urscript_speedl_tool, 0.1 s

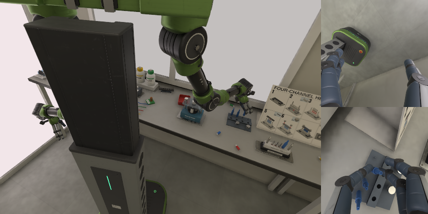R 625 740 906, 46 86 -21, 10 -28 -96, 16, tips 0 -12 145, 12 30 146, -12 13 148. L -657 899 821, 23 97 -8, -30 15 94, 126, tips 0 75 145, 12 -74 147, -12 -74 147. Base. Camera 1663, 2 63 78, 100 -4 0

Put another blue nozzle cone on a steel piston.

speedl(in_tool([0.064, 0.190, -0.030, -0.08, -0.06, 0.17]), a=5) # right
rq_move(253) # right
set_thumb([0.000, 0.000, 0.000]) # right
set_index([0.000, 0.000, 0.000]) # right
set_middle([0.000, 0.000, 0.000]) # right
speedl(in_tool([0.000, 0.000, 0.000, 0.00, 0.00, 0.00]), a=5) # left
rq_move(0) # left
set_thumb([0.000, 0.000, 0.000]) # left
set_index([0.000, 0.000, 0.000]) # left
set_middle([0.000, 0.000, 0.000]) # left
set_base([0.000, 0.000, 0.00])
